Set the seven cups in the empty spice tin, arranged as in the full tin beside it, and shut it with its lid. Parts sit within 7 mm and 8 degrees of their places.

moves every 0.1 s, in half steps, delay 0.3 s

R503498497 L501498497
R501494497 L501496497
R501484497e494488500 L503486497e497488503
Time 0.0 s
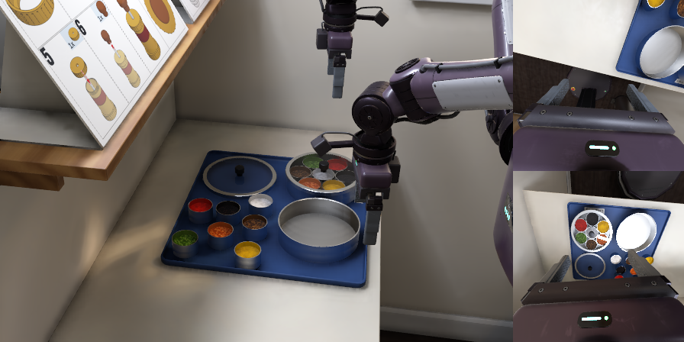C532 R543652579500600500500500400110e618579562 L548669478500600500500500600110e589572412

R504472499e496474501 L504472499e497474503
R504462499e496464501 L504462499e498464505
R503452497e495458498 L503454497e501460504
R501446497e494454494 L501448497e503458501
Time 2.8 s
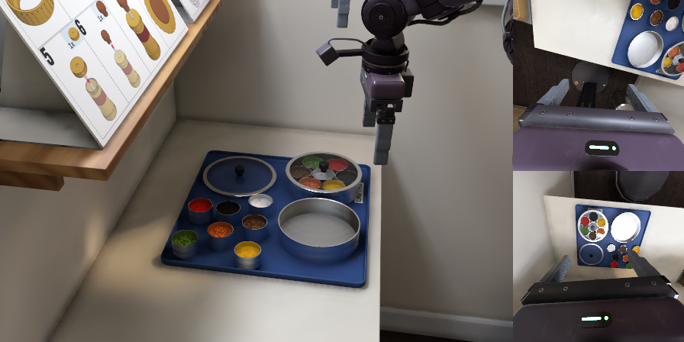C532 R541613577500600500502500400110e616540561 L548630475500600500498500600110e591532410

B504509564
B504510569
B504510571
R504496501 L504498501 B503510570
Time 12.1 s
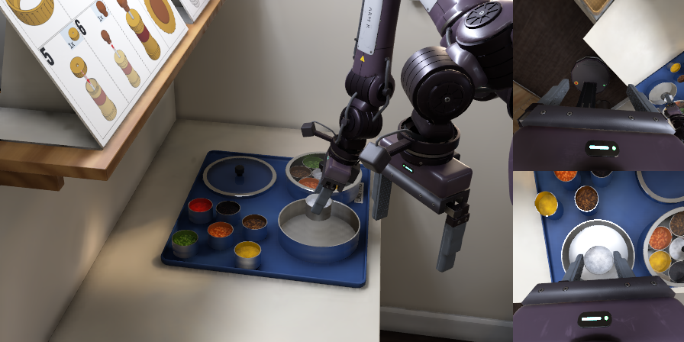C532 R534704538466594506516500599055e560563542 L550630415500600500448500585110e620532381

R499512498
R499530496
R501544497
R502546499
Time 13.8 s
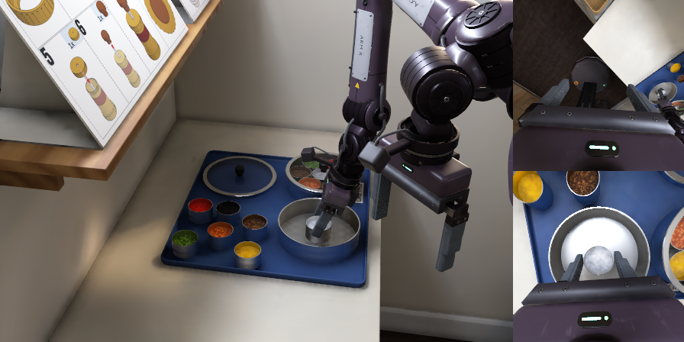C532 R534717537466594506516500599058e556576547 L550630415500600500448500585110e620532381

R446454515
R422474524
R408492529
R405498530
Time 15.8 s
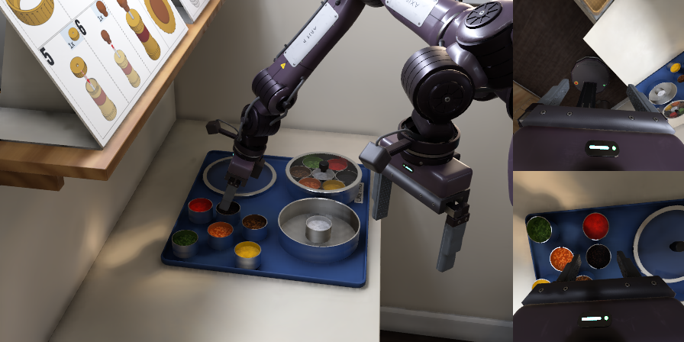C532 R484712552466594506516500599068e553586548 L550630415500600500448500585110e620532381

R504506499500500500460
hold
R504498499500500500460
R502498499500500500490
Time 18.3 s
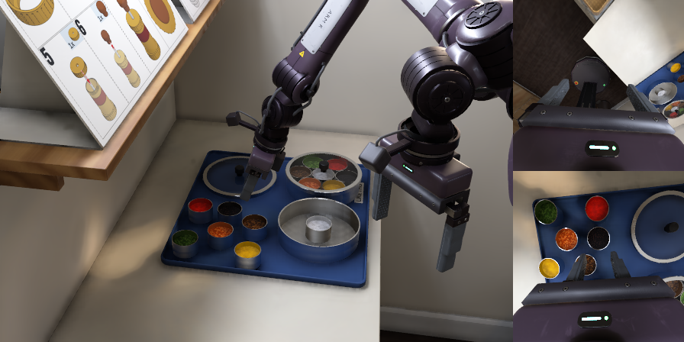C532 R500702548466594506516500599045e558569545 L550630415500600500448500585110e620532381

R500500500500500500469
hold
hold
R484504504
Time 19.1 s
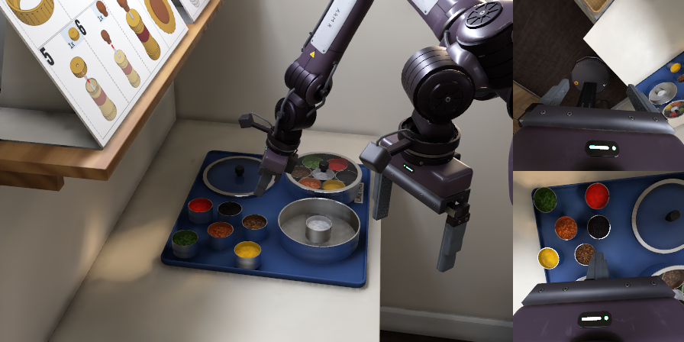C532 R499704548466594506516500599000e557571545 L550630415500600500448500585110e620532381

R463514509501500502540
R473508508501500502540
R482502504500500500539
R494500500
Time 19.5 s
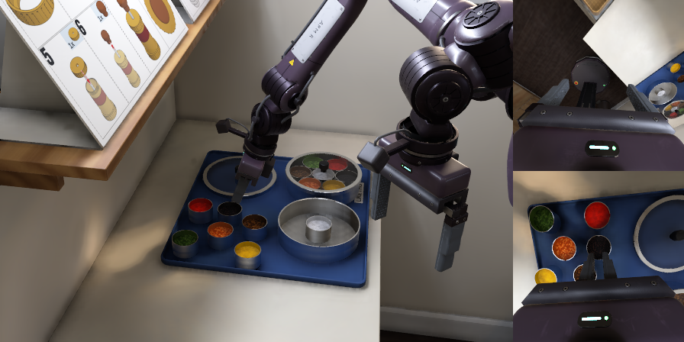C532 R488709551466594506516500599029e554580547 L550630415500600500448500585110e620532381

hold
hold
R503498501
R503500501
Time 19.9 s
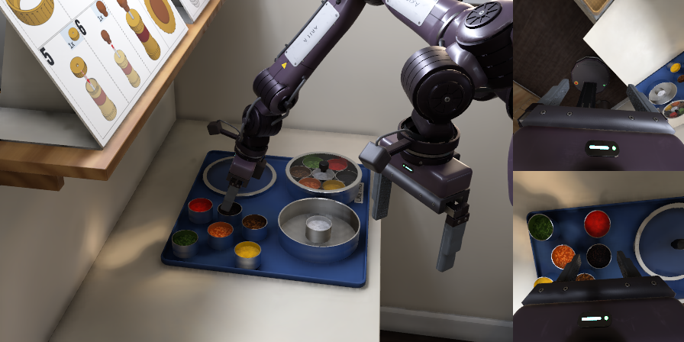C532 R485709551467594506516500599068e554582548 L550630415500600500448500585110e620532380

R502514499
R502530499
R502534499
R502528499501500502460
R502516499501500502460
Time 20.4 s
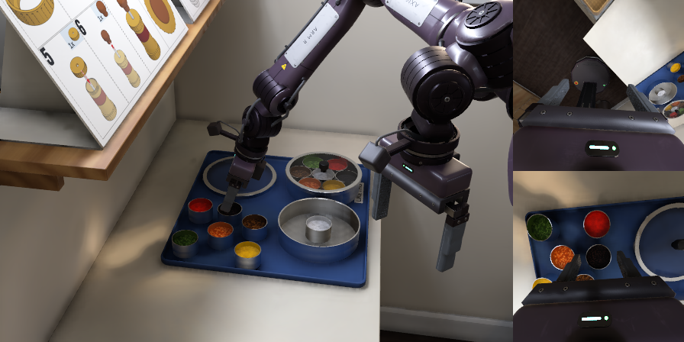C532 R485712551467594506516500599068e553586548 L550630415500600500448500585110e620532381

R503506501500500500460
R504500499
R504498499500500500460
R502496499501500502490
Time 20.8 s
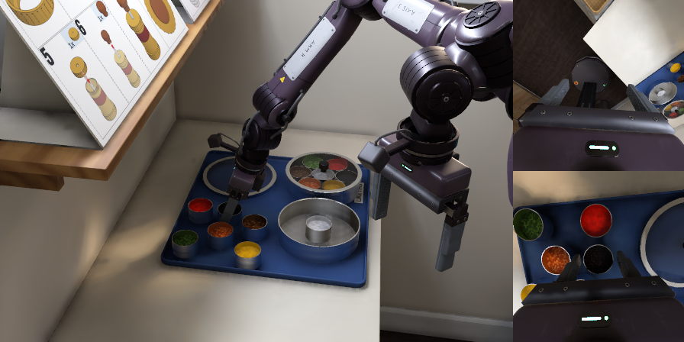C532 R485718552466594506516500599068e553590549 L550630415500600500448500585110e620532381

R503496501501500502490
R503496501500500500490
hold
hold
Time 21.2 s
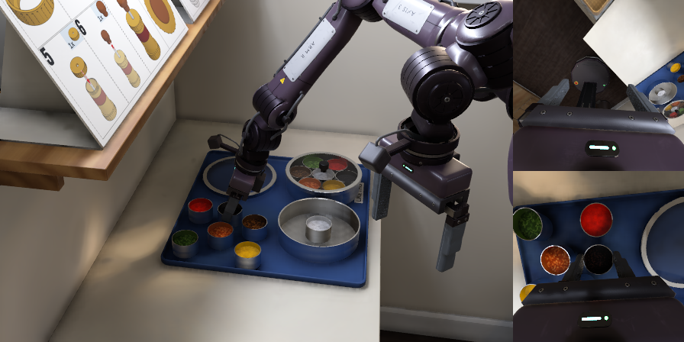C532 R485718551466594506516500599055e553590549 L550630415500600500448500585110e620532381

hold
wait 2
R504474499
R504448499
R509434497
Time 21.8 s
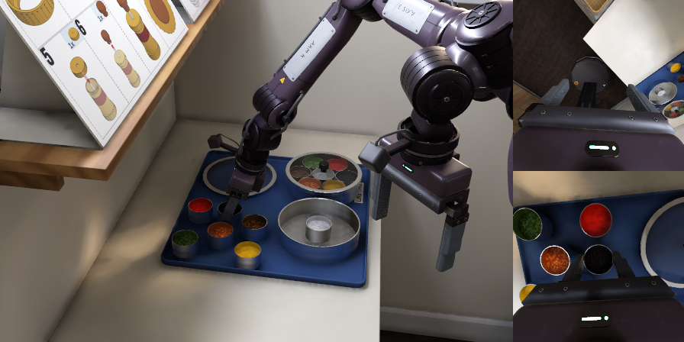C532 R485718552466594506516500599055e553590549 L550630415500600500448500585110e620532381

R521434494
R550454486
R582480479
R594492477
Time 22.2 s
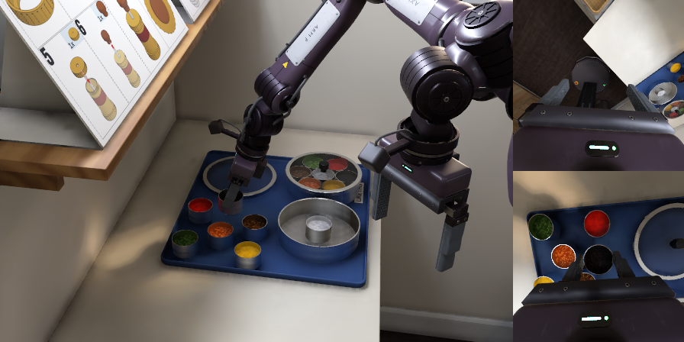C532 R487705551466594506516500599055e555577547 L550630415500600500448500585110e620532380

R596494476
R597494475
R596494476
R596496476
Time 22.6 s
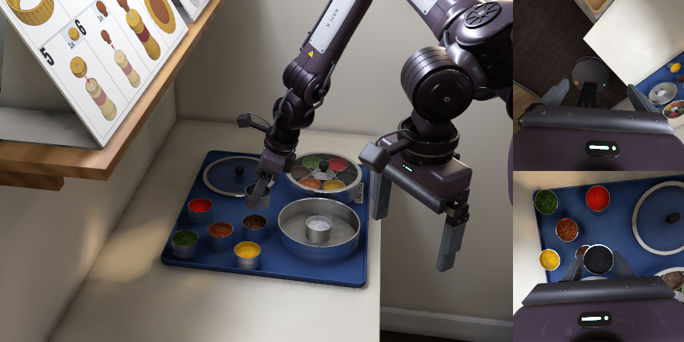C532 R506702546466594506516500599055e559567544 L550630415500600500448500585110e620532381

R596496476
R594494477
R589496476
R578500480
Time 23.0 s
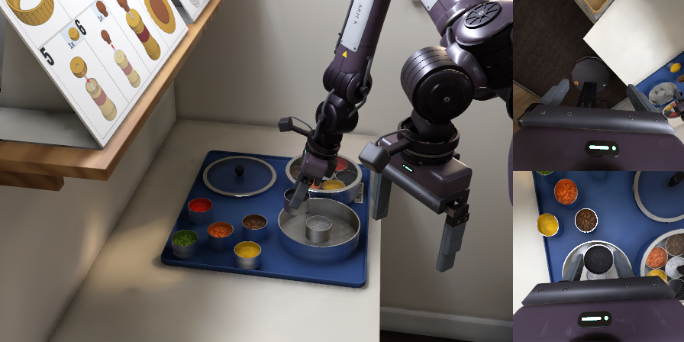C532 R527702541466594506516500599055e561561542 L550630415500600500448500585110e620532381

R564506483
R546512487
R531514493
R516508496
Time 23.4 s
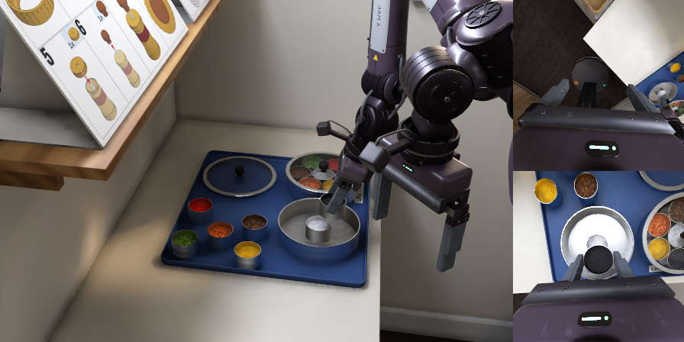C532 R544702536466594506516500599055e561561542 L550630415500600500448500585110e620532381

hold
hold
R502504499
R504510499
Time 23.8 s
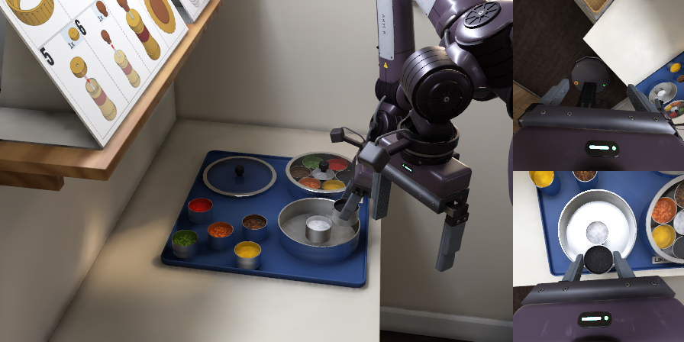C532 R548704535466594506516500599055e560564543 L550630415500600500448500585110e620532381

R506518500
R508524499
R504532501
R502538499
R502536499
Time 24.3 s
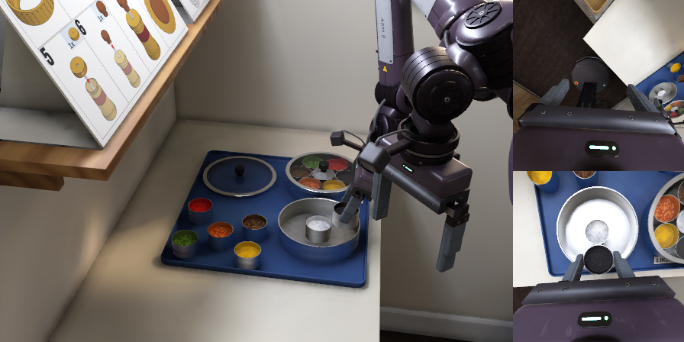C532 R548707535466594506516500599055e559569546 L550630415500600500448500585110e620532381

R502528499500500500510
R504514499500500500503
hold
R504498499
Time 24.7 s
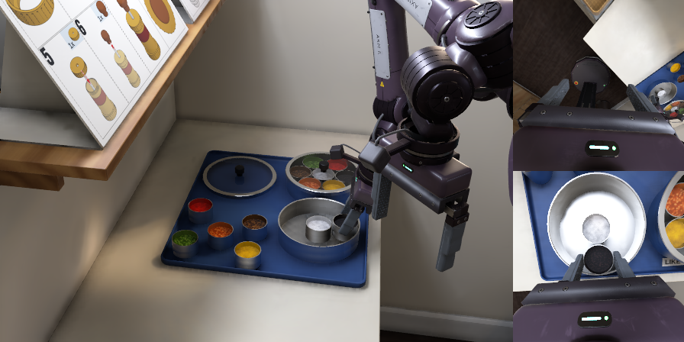C532 R548716535466594506516500599055e557578548 L550630415500600500448500585110e620532381

hold
hold
hold
hold
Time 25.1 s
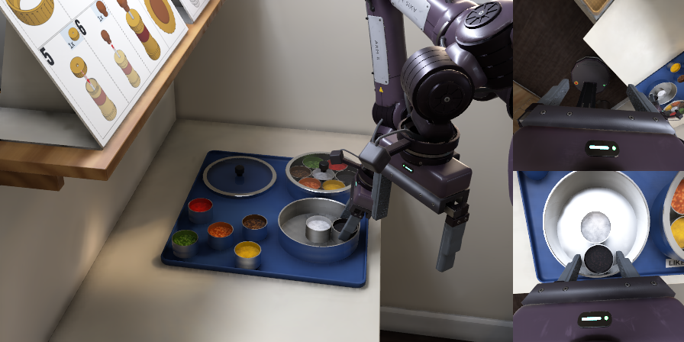C532 R549717535466594506516500599058e557578549 L550630415500600500448500585110e620532381

hold
R502472499
R497448499500502500510
R478444491501506502500
R455454480501512502500
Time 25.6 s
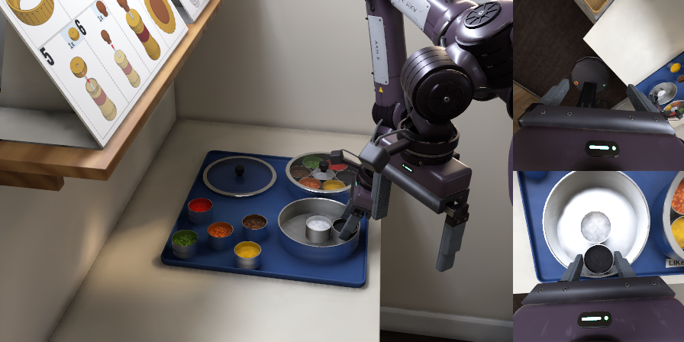C532 R548715535466594506516500599058e557576548 L550630415500600500448500585110e620532381

R436474476500518500500
R427492474499522498500
R424498472500524500500
R424498472500524500500
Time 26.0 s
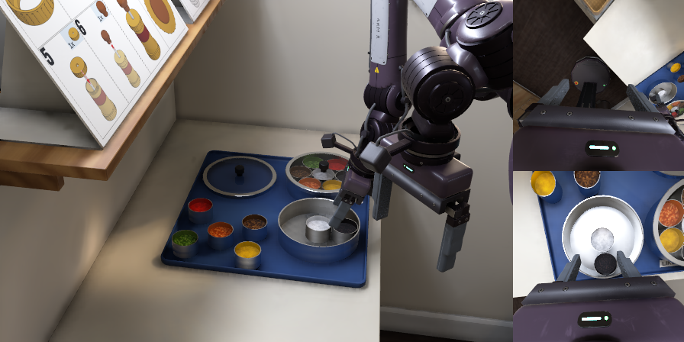C532 R539705531466594509525500597068e560565545 L550630415500600500448500585110e620532381

R422498473500522500500
R421498471502524499500
R419498470502524499500
R419498470500524500500
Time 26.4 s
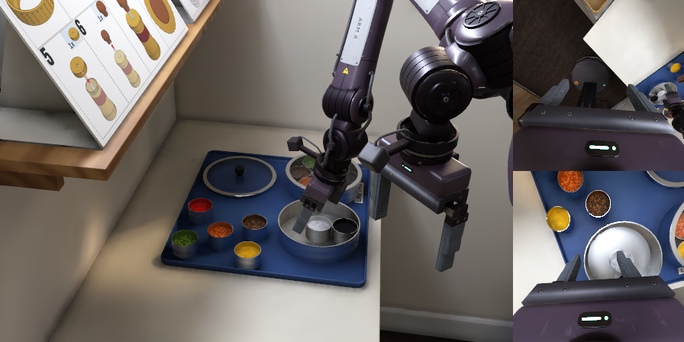C532 R523705526469594513540500592068e560569547 L550630415500600500448500585110e620532381

R428504473500522500500
R442508476502518499500
R460512483503514501500
R478514491501508502500
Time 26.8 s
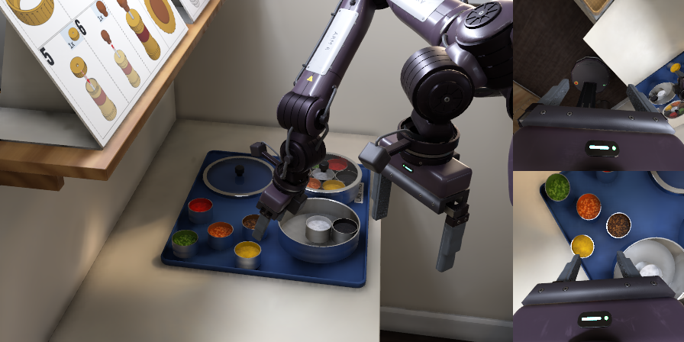C532 R503706519472594519557500582068e555589550 L550630415500600500448500585110e620532381

R490508495
hold
hold
hold
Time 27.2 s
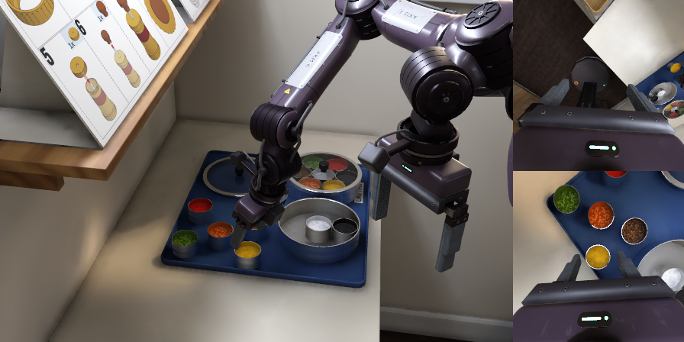C532 R496709516473594522563500578068e552599549 L550630415500600500448500585110e620532381

R503516501
R502532499
R502534499
R502528499500500500460
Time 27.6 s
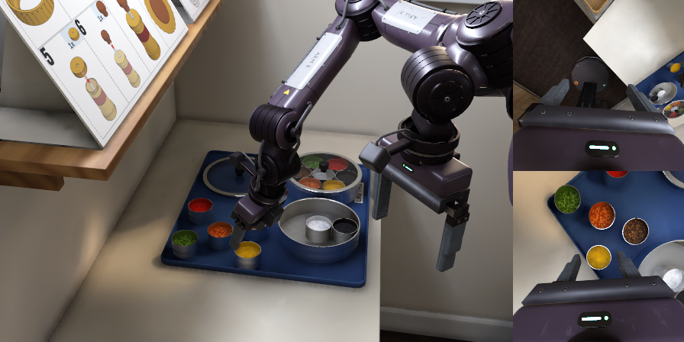C532 R496710516473594522563500578068e552600549 L550630415500600500448500585110e620532381

R504518499500500500460
R504506499500500500460
hold
R503498501500500500460
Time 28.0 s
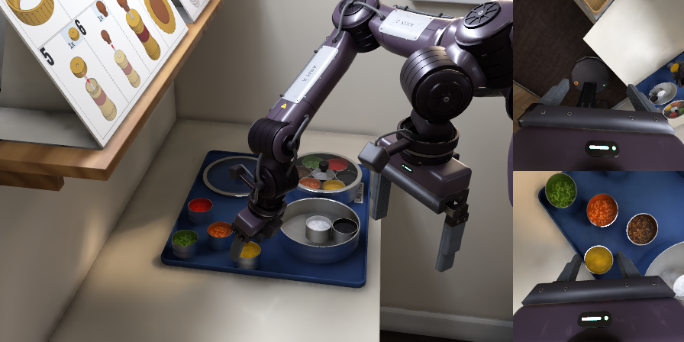C532 R496717516474594522563500578068e551605548 L550630415500600500448500585110e620532381

R502498499501500502490
R502498499501500502490
R502498499500500500490
hold
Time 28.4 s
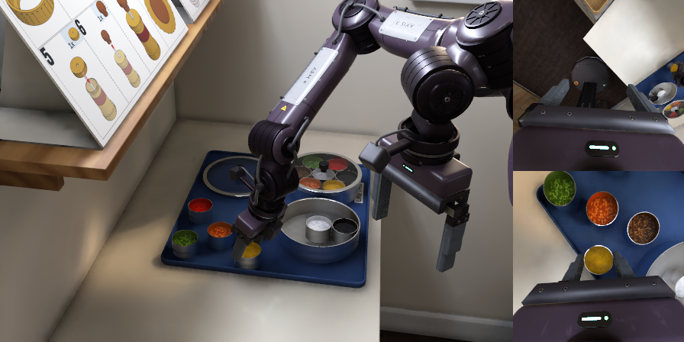C532 R496717516474594522563500578055e551605548 L550630415500600500448500585110e620532381

hold
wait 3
R504470501500502500500
R513442502500506500500
R536432506500518500500
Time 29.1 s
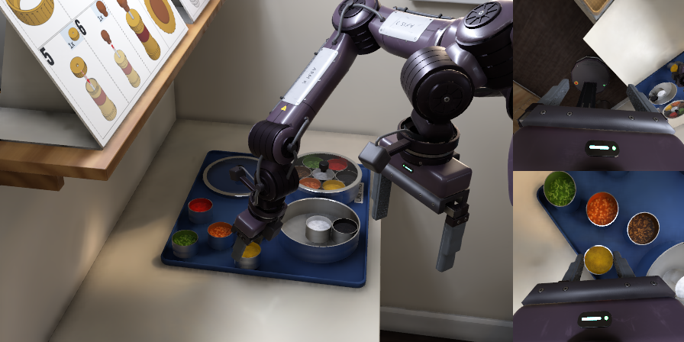C532 R496717516473594522563500578055e551606548 L550630415500600500448500585110e620532381

R562438514500532500500
R584456521500546500500
R602476523500556500500
R606488523502558499500
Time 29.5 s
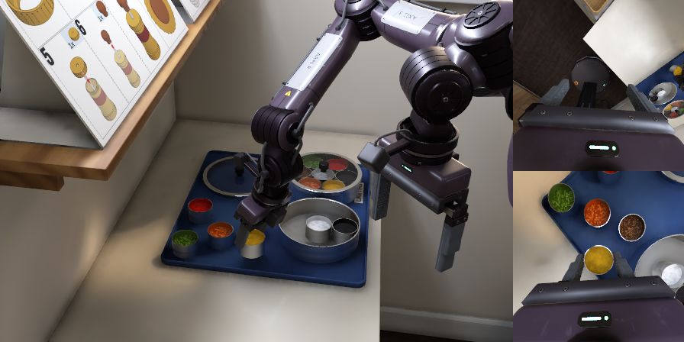C532 R501706517476594524571500571055e554594550 L550630415500600500448500585110e620532381

R606494523502558499500
R594496519500552500500
R580500516500542500500
R559510510500532500500
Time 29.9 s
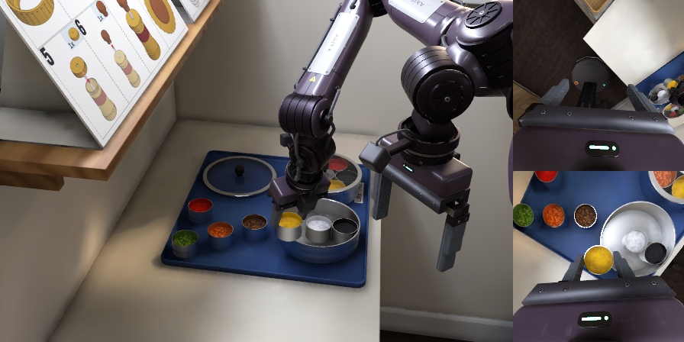C532 R523701522487594532593500536055e556586550 L550630415500600500448500585110e620532381

R539514507500522500500
R520508503
hold
hold
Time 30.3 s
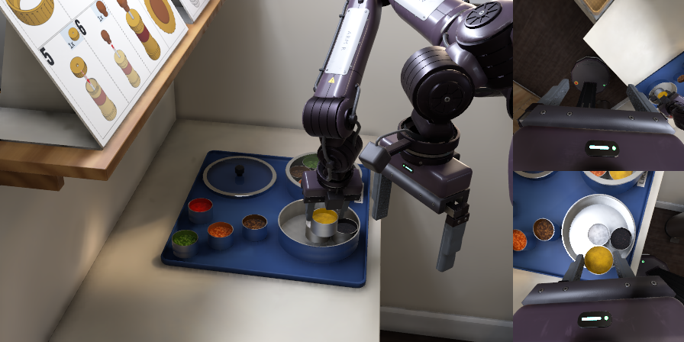C532 R538702525497594535600501507055e556583550 L550630415500600500448500585110e620532381

hold
R503504497500500500500
R502512495
R502520495
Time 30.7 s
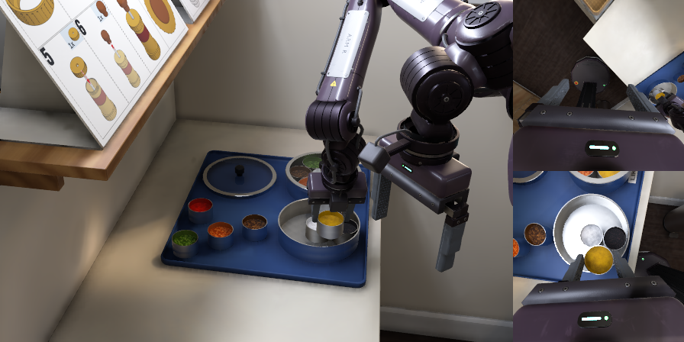C532 R540703526498594534600500505055e556583550 L550630415500600500448500585110e620532381

R502526495
R506532498
R506538500
R507534502
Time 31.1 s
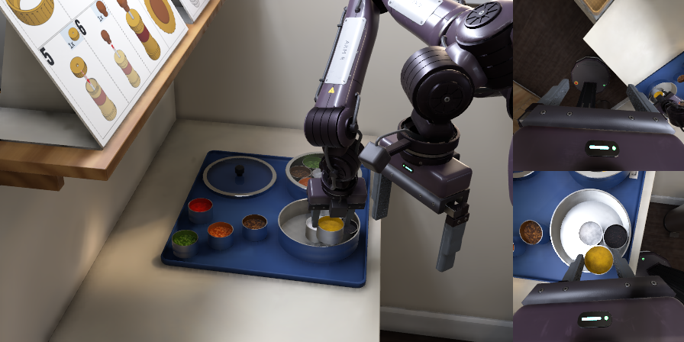C532 R540707525498594535600500505055e555587550 L550630415500600500448500585110e620532381

R507528502500500500510
R504514501500500500503
R502504499
hold
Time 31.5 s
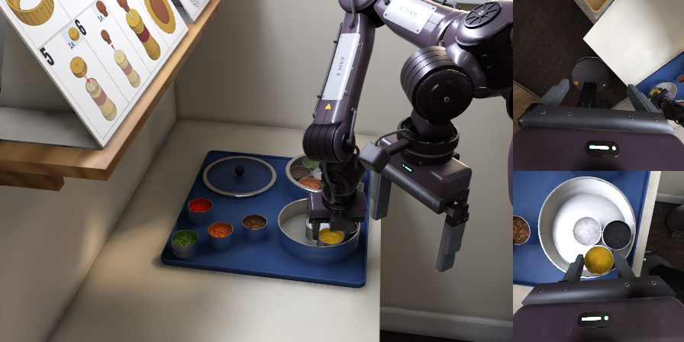C532 R541716525498594535600500505055e554595550 L550630415500600500448500585110e620532381

hold
hold
hold
hold
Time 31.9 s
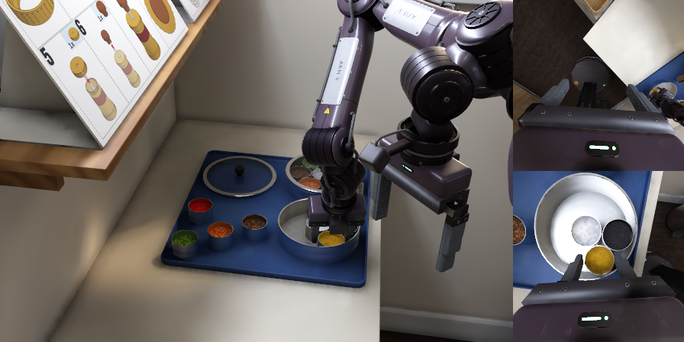C532 R541716525498594534600500505058e554595550 L550630415500600500448500585110e620532381

hold
R502474499
R497450499500498500510
R473448501500484500500
R445458507500466500500
R425476510500454500500e512482504
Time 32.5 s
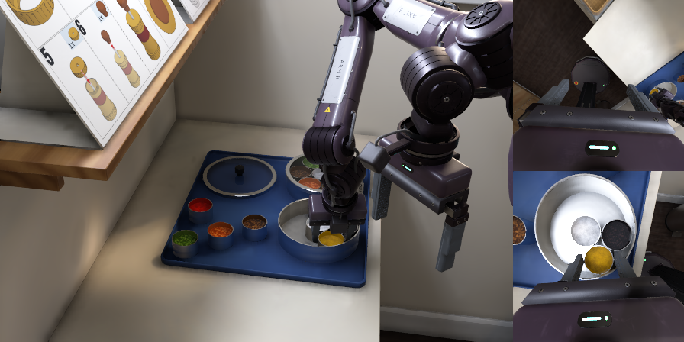C532 R540713525498594534600500505058e554591550 L550630415500600500448500585110e620532381

R410492511500446500500e508494504
R404498511500444500500
R407498513500442500500
R408496510501442502500
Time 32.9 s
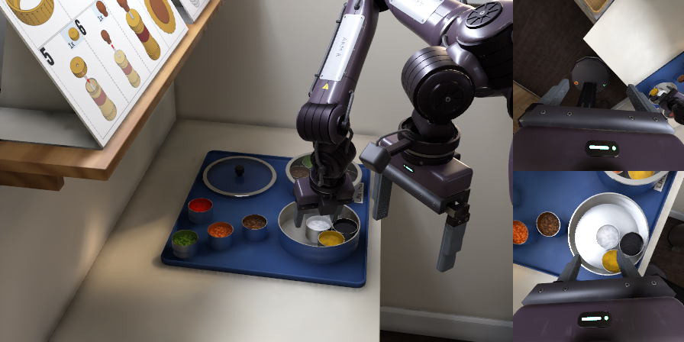C532 R527705527489594533594500533068e556585550 L550630415500600500448500585110e620532381

R410496509501442502500
R412498509498442501500
R414498508498446501500
R425502506500454500500
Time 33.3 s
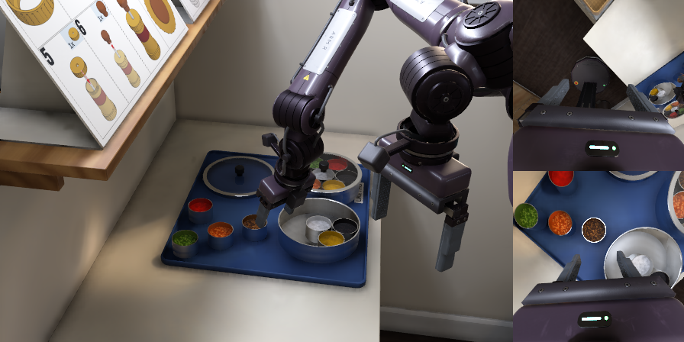C532 R505705529476594525571499570068e556585550 L550630415500600500448500585110e620532381

R443508506500462500500
R461512504501472502500
R475512503501482502500
R490508502
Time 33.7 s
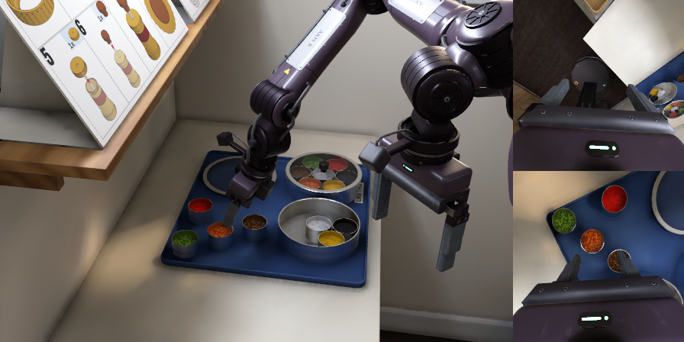C532 R487706531469594514540500592068e555589550 L550630415500600500448500585110e620532381

R499500498500498500500
hold
hold
hold
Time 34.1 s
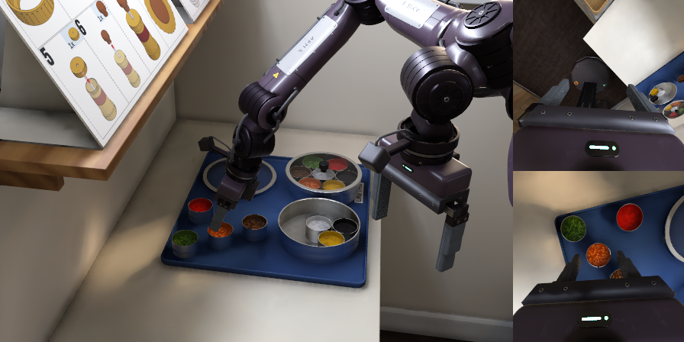C532 R482709532468594510529499596068e554592550 L550630415500600500448500585110e620532381

R503498501
R503508501
R503522501
R503532501
R502532499
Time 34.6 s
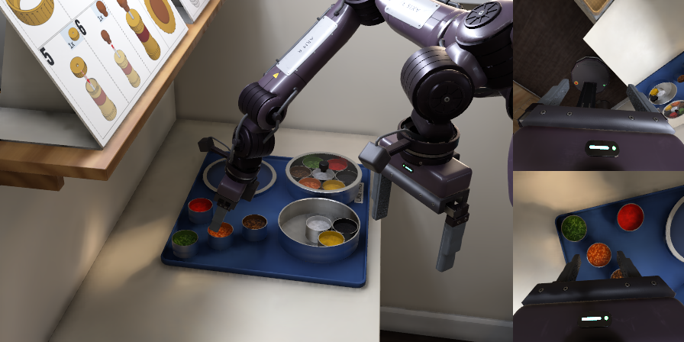C532 R482709532468594510529499596068e554592550 L550630415500600500448500585110e620532381

R502524499501500502460
R502510499501500502460
R504502499500500500460
R504498499500500500460
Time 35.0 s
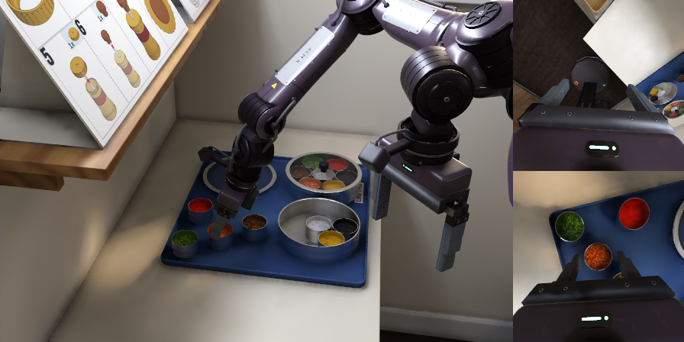C532 R481716532468594510529499596068e553598549 L550630415500600500448500585110e620532381

R504498501500500500490
R503498501500500500490
R503498501500500500490
hold
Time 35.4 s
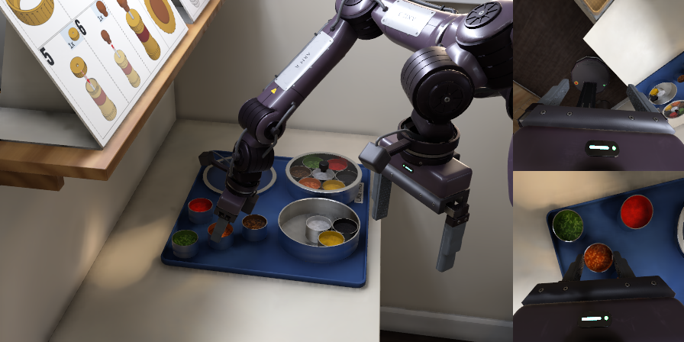C532 R482717532467594511529499596054e553598549 L550630415500600500448500585110e620532381

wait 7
R502474499
R504448499500498500500
R514432497500494500500
R528434496500486500500
R557454492500468500500
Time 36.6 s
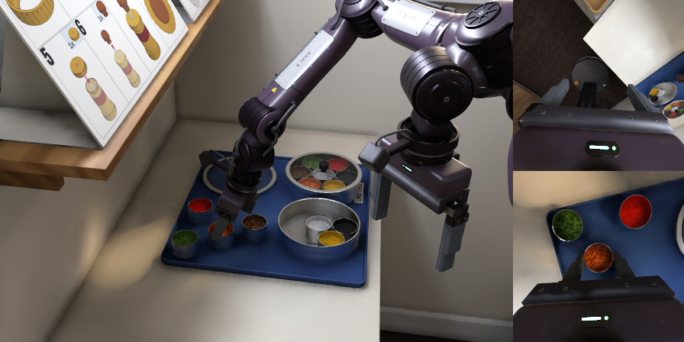C532 R481713532467594510529499596054e553594550 L550630415500600500448500585110e620532381

R583476489500450500500
R598488488498444501500
R600492487498442501500
R598494488500444500500
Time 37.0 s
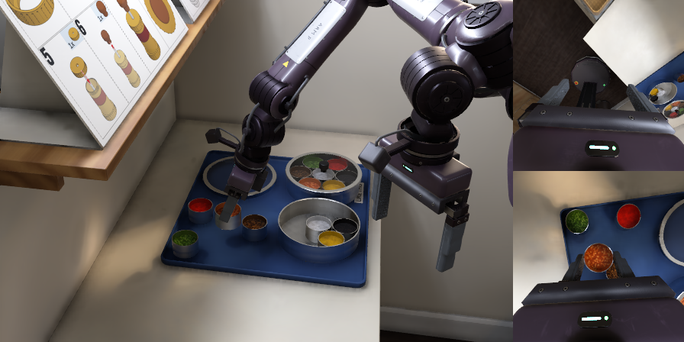C532 R491702531466594505510499599054e558576548 L550630415500600500448500585110e620532381

R594496489499446498500
R581498490500452500500
R567502492500462500500
R551510494500472500500
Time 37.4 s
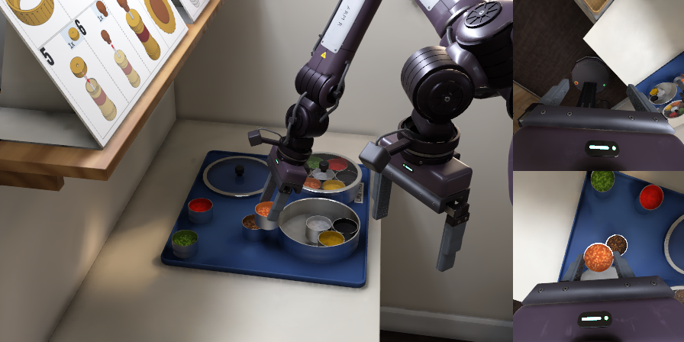C532 R510701529467594491472499596054e561566545 L550630415500600500448500585110e620532381

R535514496500482500500
R518508498499492498500
hold
R502498499500500500500
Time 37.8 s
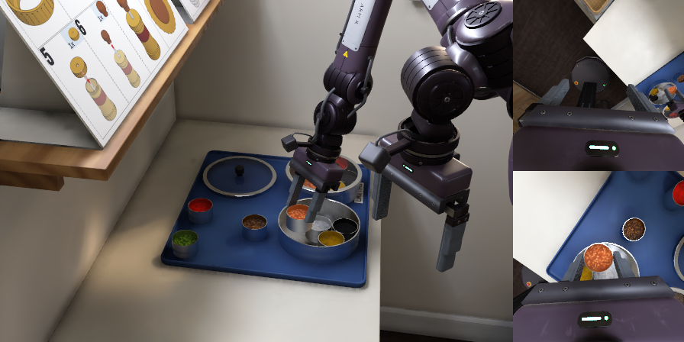C532 R525702527472594482443499582054e561563543 L550630415500600500448500585110e620532381

hold
hold
R502504499
R499512498
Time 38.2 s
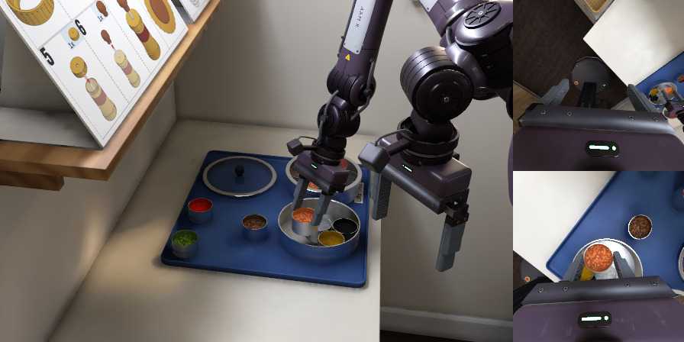C532 R526703527472594481442500581054e561563543 L550630415500600500448500585110e620532381

R499518496
R499524496
R501532496
R503536497
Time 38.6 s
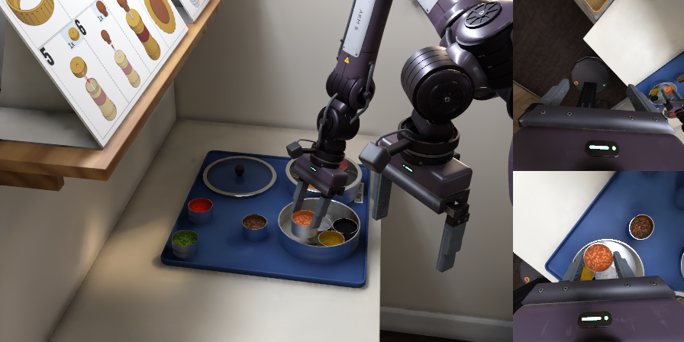C532 R526706526473594481442500581054e560566545 L550630415500600500448500585110e620532381

R506534498
R506528498501500502510
R504514499501500502503
R504504499
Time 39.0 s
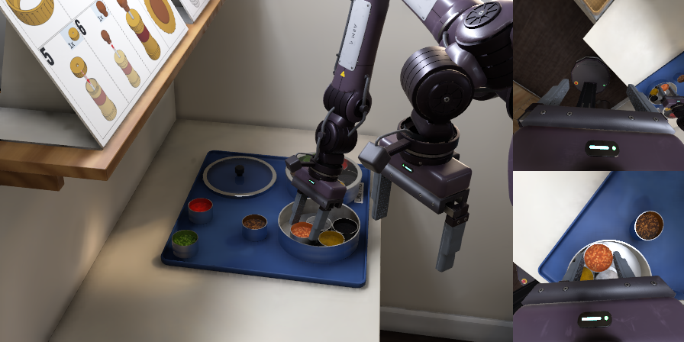C532 R526714525473594480442500581054e557574547 L550630415500600500448500585110e620532381

hold
hold
hold
hold
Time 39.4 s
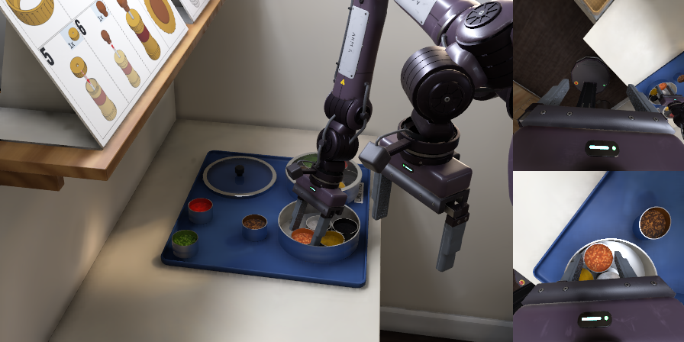C532 R526716526472594481442499581058e557576548 L550630415500600500448500585110e620532381

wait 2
R502470499
R496446501500500500510
R471446515
R443460529
